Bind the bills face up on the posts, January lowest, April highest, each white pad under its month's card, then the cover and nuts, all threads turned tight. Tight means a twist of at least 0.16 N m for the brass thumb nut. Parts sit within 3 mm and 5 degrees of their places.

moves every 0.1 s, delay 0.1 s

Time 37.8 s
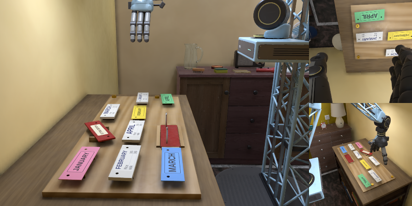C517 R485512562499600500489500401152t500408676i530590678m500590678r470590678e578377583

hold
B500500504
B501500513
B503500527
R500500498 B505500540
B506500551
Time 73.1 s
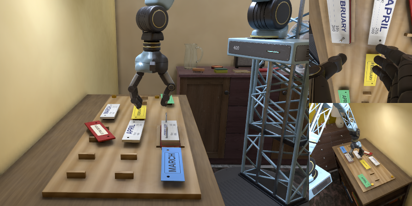C517 R493564477498600500400498500065t500455676i530543678m500543678r470543678e546397510

R475506543e481506531
R480514535500499499500e480511521
R486520524
R492520512500500500500
R498515505
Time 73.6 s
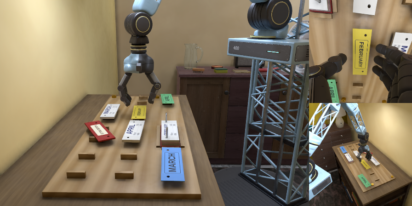C517 R483570495499600500400499499065t500455676i530543678m500543678r470543678e536403520

R500507501
hold
hold
hold
R501503501
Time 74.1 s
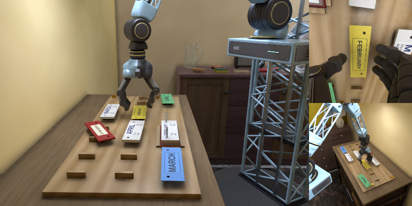C517 R482573496499600500400499499065t500455676i530543678m500543678r470543678e535404520

R501508503500499500500
R502513504
R502515504
R501514503
R500511501
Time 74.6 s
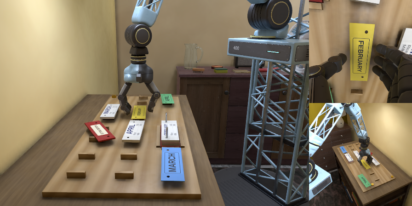C517 R483579497499600500400499498065t500455676i530543678m500543678r470543678e532408519

R500506500
hold
hold
Rt500502500i500499500m500498500r500498500
Rt500505500i500495500m500495500r500495500
hold
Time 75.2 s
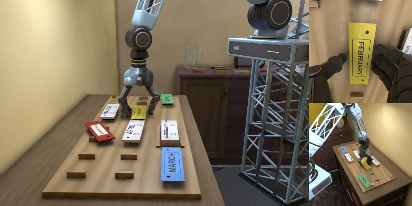C517 R483581497499600500400499498062t500456676i530542678m500542678r470542678e531409518

Rt500505500i500495500m500495500r500495500
Rt500501500i500500501m500499500r500499500
Rt500501500i500499500m500499500r500499500
Rt500501500i500499500m500499500r500499500
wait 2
Rt500502500
Rt500501500
Rt500501500i500499500m500499500r500499500
Rt500501500
hold
Rt500502500
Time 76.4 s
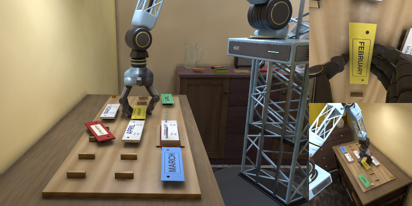C517 R483581497499600500400499498052t500461676i530537678m500537678r470537678e531409518

hold
Ri500499500
R500499500m500499500r500499500
R500494500
R500486500
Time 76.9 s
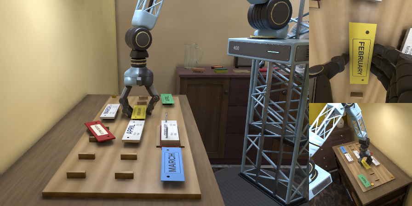C517 R483580497499600500400499498052t500462676i530537678m500537678r470537678e532408519

R501473498
R504464493
R512466479
R519475464
R524487454
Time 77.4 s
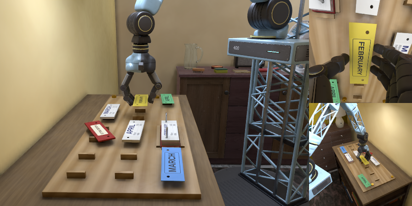C517 R488565489499600500400499498052t500462676i530537678m500537678r470537678e543398517

R526495451500501500500
R528500451
R528501450500501500500
R528500450500501499500
R527500451
